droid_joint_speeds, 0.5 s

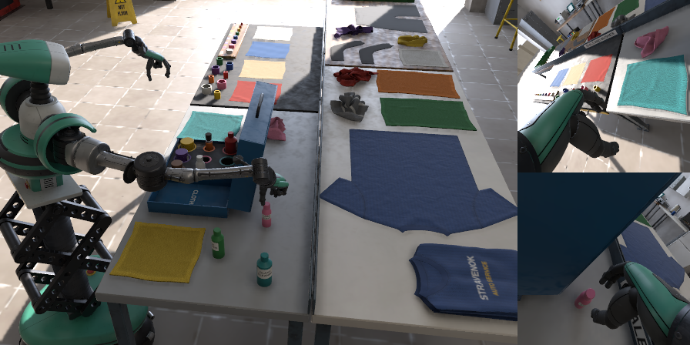R joints 87 64 -73 34 115 -71 -49, 557 -596 941, -4 14 -99, 96 26 0, 48, tips 15 16 124, 24 78 125, 6 78 125, -10 41 66, -22 39 59. L joints 106 58 -89 83 -99 64 -159, 633 312 1040, 0 0 -100, -99 11 0, 66, tips 15 -6 125, 23 -88 126, 6 -87 126, -10 -40 66, -22 -39 59. Torso joints 237. Base. Camera -284 -1634 2002, 50 64 -58, 79 -61 0

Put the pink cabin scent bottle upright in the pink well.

[-0.07, 0.05, -0.20, 0.18, 0.19, 0.21, 0.03, 0.50, 0.000, 0.000, 0.000, 0.000, 0.000, 0.000, 0.000, 0.000, 0.000, 0.000, 0.000, 0.000, 0.000, 0.000, 0.000, 0.01, 0.00, 0.00, 0.00, 0.00, 0.01, 0.00, 0.31, 0.000, 0.000, 0.000, 0.000, 0.000, 0.000, 0.000, 0.000, 0.000, 0.000, 0.000, 0.000, 0.000, 0.000, 0.000, -0.002, 0.000, 0.000, 0.000]
